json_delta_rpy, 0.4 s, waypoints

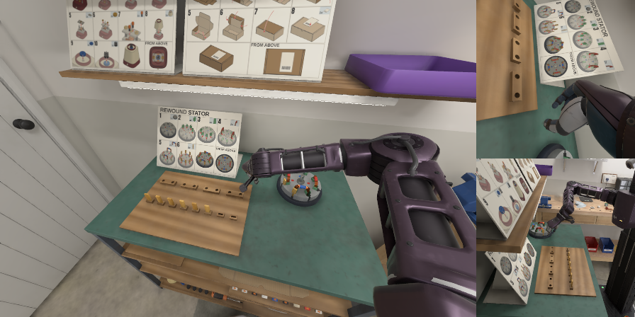R 549 -124 970, 14 -30 -94, 92 40 1, 13, tips 12 21 104, 13 57 106, 5 36 62, -8 33 55, -18 33 50. Base. Head -7 39. Camera 136 -13 1419, 77 -10 -63, -13 -99 0

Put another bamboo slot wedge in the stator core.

{"arm": {"position": {"x": -16.4, "y": 148.3, "z": -2.6}, "rotation": {"roll": -0.3, "pitch": 0.2, "yaw": 25.0}, "grip": 0.15, "thumb": {"thumb_x": 0.7, "thumb_y": 0.1, "thumb_z": 0.0}, "index": {"index_x": -0.6, "index_y": -0.8, "index_z": -0.1}, "middle": {"middle_x": -0.1, "middle_y": 0.4, "middle_z": -0.5}, "ring": {"ring_x": 0.0, "ring_y": 0.2, "ring_z": -0.1}, "little": {"little_x": 0.1, "little_y": 0.2, "little_z": 0.1}}, "base": {"forward": 0.0, "left": -0.1, "turn_left": 0.0}, "head": {"pan": 0.2, "tilt": 0.1}}
